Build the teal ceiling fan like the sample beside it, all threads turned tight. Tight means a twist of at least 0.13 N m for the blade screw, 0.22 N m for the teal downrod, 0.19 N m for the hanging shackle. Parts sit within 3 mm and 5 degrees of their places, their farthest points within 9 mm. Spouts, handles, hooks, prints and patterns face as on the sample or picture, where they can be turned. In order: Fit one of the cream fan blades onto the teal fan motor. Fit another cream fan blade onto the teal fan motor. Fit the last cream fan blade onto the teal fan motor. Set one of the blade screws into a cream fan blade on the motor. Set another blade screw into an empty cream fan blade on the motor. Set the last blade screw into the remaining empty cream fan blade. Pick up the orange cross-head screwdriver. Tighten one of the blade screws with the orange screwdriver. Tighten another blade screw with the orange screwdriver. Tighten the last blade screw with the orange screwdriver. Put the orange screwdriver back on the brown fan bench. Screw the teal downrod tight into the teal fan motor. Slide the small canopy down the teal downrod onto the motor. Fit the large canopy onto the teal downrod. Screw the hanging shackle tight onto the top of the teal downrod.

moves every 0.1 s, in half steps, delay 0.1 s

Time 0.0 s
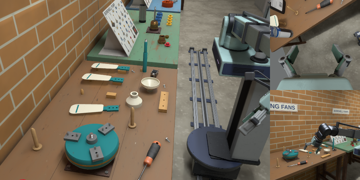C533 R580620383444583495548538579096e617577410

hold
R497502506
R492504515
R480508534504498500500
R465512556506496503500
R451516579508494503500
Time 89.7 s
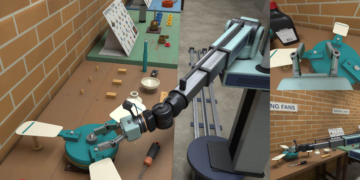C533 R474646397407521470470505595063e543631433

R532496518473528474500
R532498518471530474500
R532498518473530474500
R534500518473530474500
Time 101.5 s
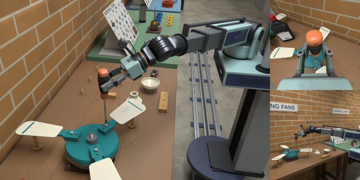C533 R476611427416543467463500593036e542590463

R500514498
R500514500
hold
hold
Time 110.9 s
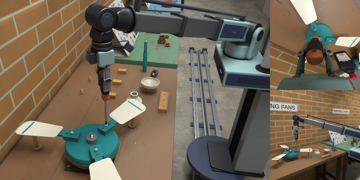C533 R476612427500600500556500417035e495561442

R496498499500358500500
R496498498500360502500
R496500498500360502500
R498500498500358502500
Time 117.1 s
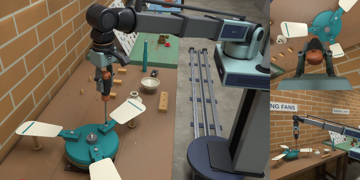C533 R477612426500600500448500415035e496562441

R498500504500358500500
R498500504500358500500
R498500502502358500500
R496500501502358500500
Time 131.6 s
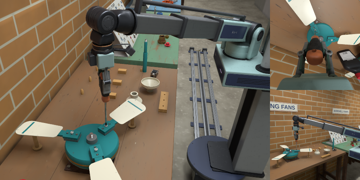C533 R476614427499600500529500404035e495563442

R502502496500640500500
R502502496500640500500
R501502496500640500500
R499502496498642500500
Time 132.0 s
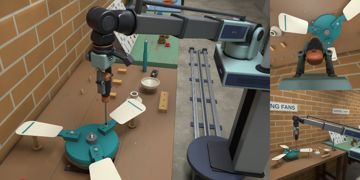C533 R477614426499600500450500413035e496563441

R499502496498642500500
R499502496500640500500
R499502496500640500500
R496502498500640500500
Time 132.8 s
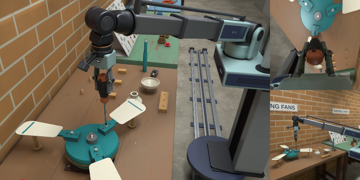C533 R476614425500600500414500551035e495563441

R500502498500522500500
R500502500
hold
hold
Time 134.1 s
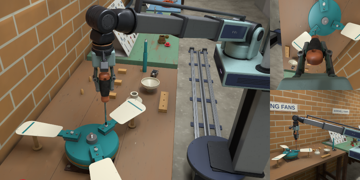C533 R476613426500600500404500471035e496562441

R501500504500358500500
R499500504500358500500
R499500504500358500500
R498498504500358500500
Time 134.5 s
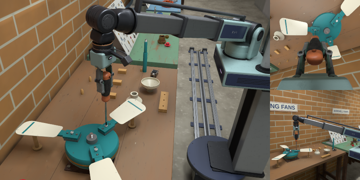C533 R477613426500600500457500409035e496562442

R498498504500360500500
R498498502500360500500
R496500501500358500500
R496500501500358500500
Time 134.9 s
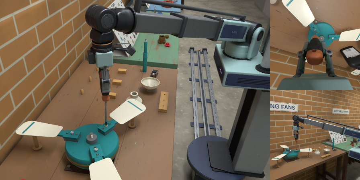C533 R476613427500600500538500408035e495562442

R496500501500358500500
R496500499500358500500
R496500498500358502500
R496500498500358502500
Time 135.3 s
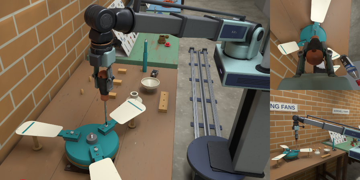C533 R476613427500600500594499466035e494562442

R498500498500358500500
R499498496500358500500
R499500496500364500500
R499506496500388500500
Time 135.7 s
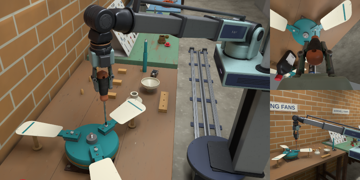C533 R475613426500600500588500547035e494562442

R500510498500422500500
R500510500500470500500
R500504500500512500500
R500502502500554500500
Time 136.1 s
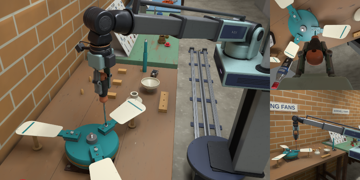C533 R475614426500600500553500585035e494563441

R500502502500584500500
R502502502500602500500
R502502502500610500500
R502502502500610500500
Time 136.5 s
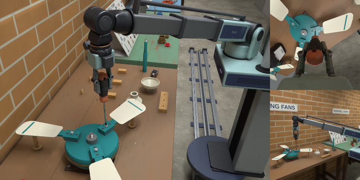C533 R475614426500600500582500557035e494563441

R502502502500608500500
R502502502500590500500
R502502502500568500500
R500502500500540500500
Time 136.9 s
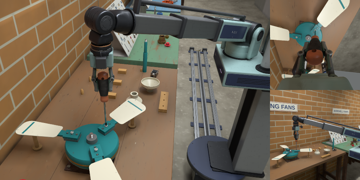C533 R475614427500600500600500500035e494563442

hold
R500502500500510498500
hold
hold
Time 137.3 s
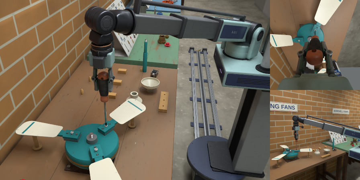C533 R475614427500600500599500484035e494563442

hold
R500498500500488500500
R498492500500472500500
R496482498500458500500
R489474495500452500500
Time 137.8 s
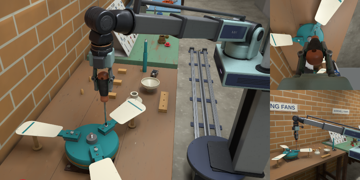C533 R475614427500600500599500490035e494563442

R462480485500450500500
R431490473500450500500
R404498464500450500500
R392500458500450500500
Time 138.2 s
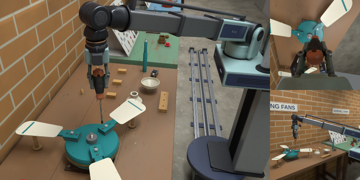C533 R470611425500600500598500518035e489560440

R392498460500450500500
R400498461500450500500
R423502470500452500500
R448504479500448502500
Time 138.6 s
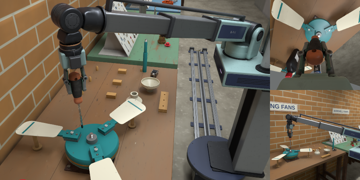C533 R452611418500600500589500546035e471559432

R473504489500434502500
R489502495500414502500
R497502496500394500500
R501500496500380500500
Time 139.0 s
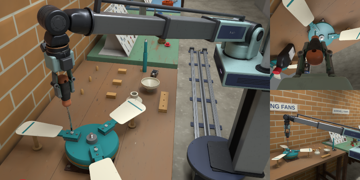C533 R445611415500600500565500576035e465560429

R502500496500372500500
R502500498500374500500
R502500498500390500500
R502500498500414500500
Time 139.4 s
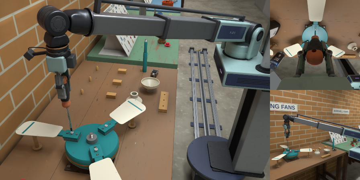C533 R445611414500600500499500600035e465560429

R502500498500448500500
hold
R500498500500492500500
hold
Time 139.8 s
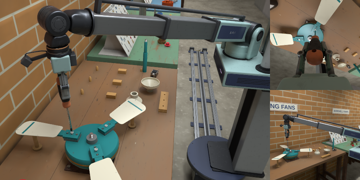C533 R446611414500600500461500592035e465560429

hold
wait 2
R502506500
R502510500
R502512500
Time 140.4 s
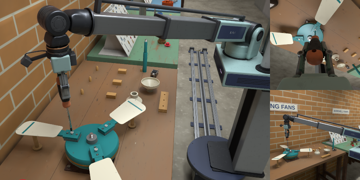C533 R446611414500600500460500592035e465560429

R500510500500502500500
R500506500500518500500
R500506500500538498500
R498506502500574498500
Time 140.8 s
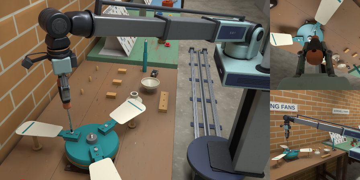C533 R446613414499600500463500593035e466561429

R498506502500604498500
R498506504500624498500
R499504504500632500500
R499504504500634500500
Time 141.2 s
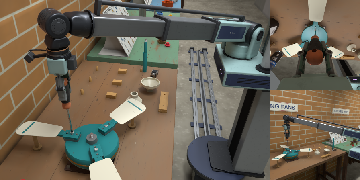C533 R445613414500600500514500599035e465561429

R501504504500634500500
R499504504500634498500
R501504504500634498500
R502504502500636498500
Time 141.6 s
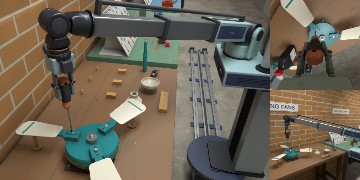C533 R445613415499600500580501560035e465561430

R504504502500636498500
R504504502500636498500
R504504502500634498500
R504504501500634498500
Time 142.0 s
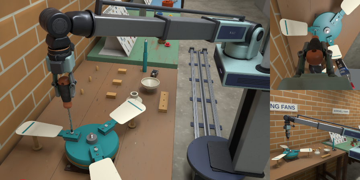C533 R446613416499600500599500486035e466562430

R504504501500634498500
R504504499500636498500
R504504499500636498500
R504504499500636498500
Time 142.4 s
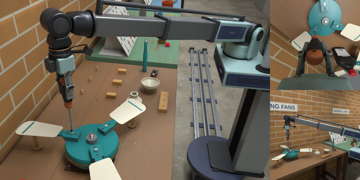C533 R446613416500600500560500420035e466562430

R502504498500634498500
R502504496500634498500
R502502496500634498500
R502502496500636498500
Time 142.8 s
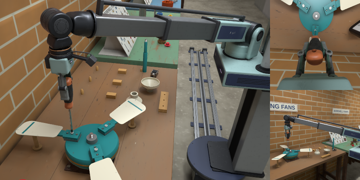C533 R447613415500600500485500401035e466562430

R501504496500636498500
R501504496500636498500
R501504496500634498500
R498504498500634498500
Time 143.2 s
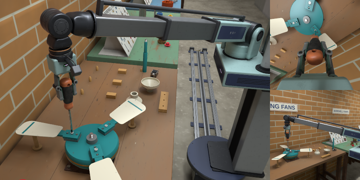C533 R447613415500600500419500442035e466562429

R498504498500634498500
R498504498500634498500
R498504498500630498500
R498504500500608498500
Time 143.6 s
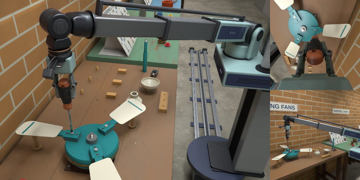C533 R446613414500600500401500516035e466562429

R498504500500580498500
R500504500500546498500
hold
hold
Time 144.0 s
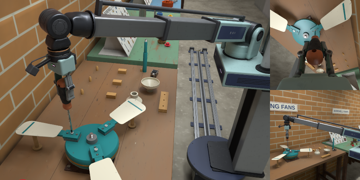C533 R446613414500600500423500564035e466562429

hold
hold
R500496498500482498500
R500492498500462498500
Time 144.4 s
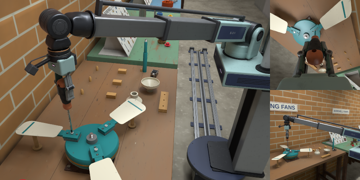C533 R446613414499600500425500566035e466562429

R502490498500424498500
R504492501498392500500
R504496502500370500500
R504500502500362500500
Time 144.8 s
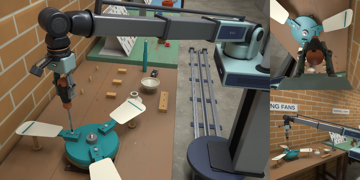C533 R446612414500600500406500535035e466561428

R504500502500360500500
R504500502500358500500
R501500504500358500500
R501500504500358500500
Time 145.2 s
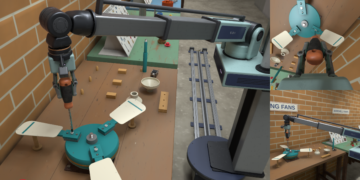C533 R447612414500600500411500455035e466561429

R499500504500360500500
R499500504500360500500
R499498504500358500500
R498498504500358500500
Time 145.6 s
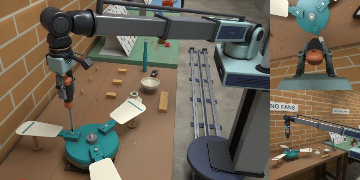C533 R447612415500600500473500404035e467561430

R498498504500358500500
R496500503500358500500
R496500501500358500500
R496500501500358500500
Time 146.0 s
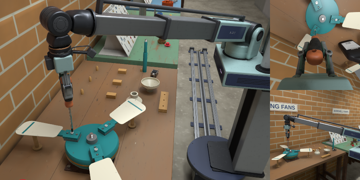C533 R447612416500600500553500415035e466560430

R496500501500358500500
R496500499500360500500
R496500499500360500500
R496500498500358500500
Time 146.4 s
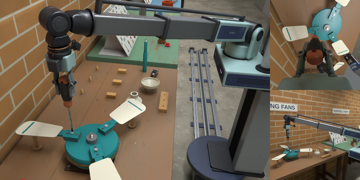C533 R446612416500600500598500483035e465561430

R496500498500358500500
R499500496500362500500
R499506496500388500500
R500510498500422500500
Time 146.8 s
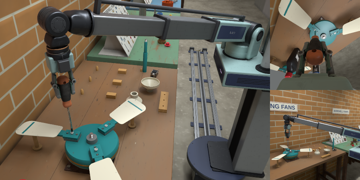C533 R445612415500600500579500561035e465561430

R500510500500474500500
R502506502500520500500
R502504502500570500500
R502504502500608500500
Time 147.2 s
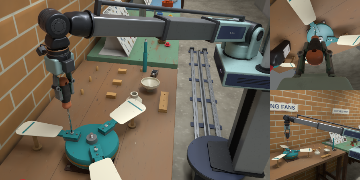C533 R445613415500600500560500580035e465562430

R501504504500630498500
R502504502500640498500
R504504502500642498500
R504504502500642498500
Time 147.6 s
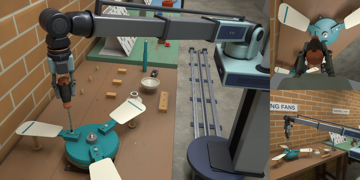C533 R445613416500600500597501525035e465562430

R506504501500642498500
R504504501500642498500
R504504499500642498500
R504504499500642498500
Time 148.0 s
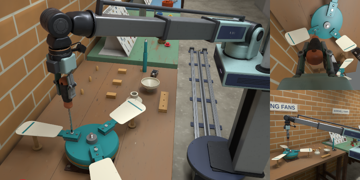C533 R446613416499600500584500445035e466562430

R504504497500644498500
R504504497500644498500
R502504496500644498500
R502504496500642498500
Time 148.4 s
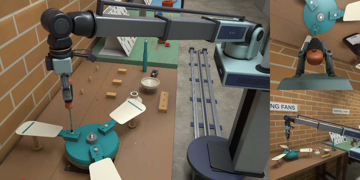C533 R447613415499600500516500401035e467562430

R501504496500642498500
R501504494500642498500
R501504494500642498500
R499504496500642498500
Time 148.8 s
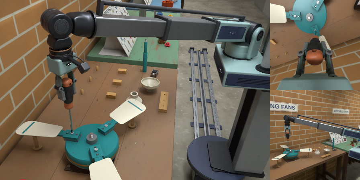C533 R447613415500600500439500421035e467562429

R499504496500644500500
R498504498500644500500
R496504498500644500500
R496504498500638498500
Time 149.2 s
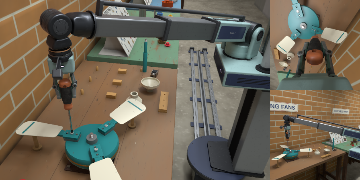C533 R447614414499600500400499492035e466562429

R496504499500614498500
R498504500500586498500
R500504500500550500500
hold
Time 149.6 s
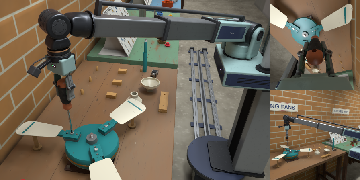C533 R446614414500600500418500557035e466562429

R500504500500510500500
hold
hold
hold
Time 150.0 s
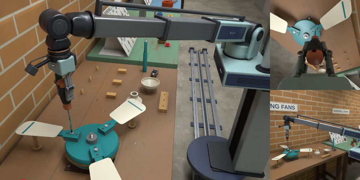C533 R446614414499600500425500566035e466562429

R500498498500484498500
R502492498500462498500
R502492498500426500500
R504492499500394500500
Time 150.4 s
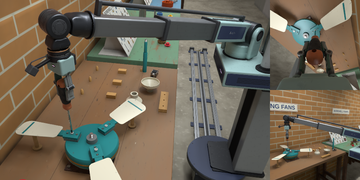C533 R446613414500600500420500559035e465562429

R504496501500372500500
R504498502500362500500
R504500502500358500500
R503500504500358500500
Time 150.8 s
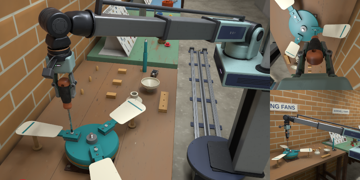C533 R446613414500600500400500496035e466561429

R501500504500358500500
R501500504500358500500
R501498504500358500500
R501500504500358500500
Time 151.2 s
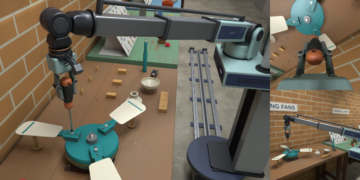C533 R447613415500600500436500423035e467561429

R499500504500358500500
R498500504500360500500
R498500504500360500500
R496500503500358500500
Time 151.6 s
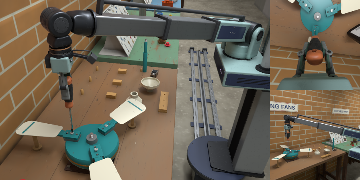C533 R447613415500600500514500401035e467561430

R496500501500358500500
R496498501500358500500
R496498499500358500500
R496498499500358500500
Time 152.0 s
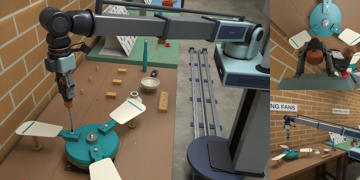C533 R446613416500600500583500444035e466561430

R496500499500358500500
R496500498500358500500
R496500498500358500500
R497500496500364502500
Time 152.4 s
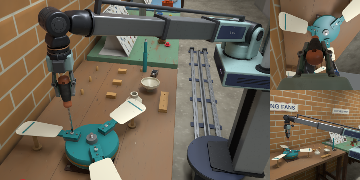C533 R446612416500600500597500524035e465561430

R498506498500388500500
R500510498500424500500
R500510500500474500500
R502506502500520500500
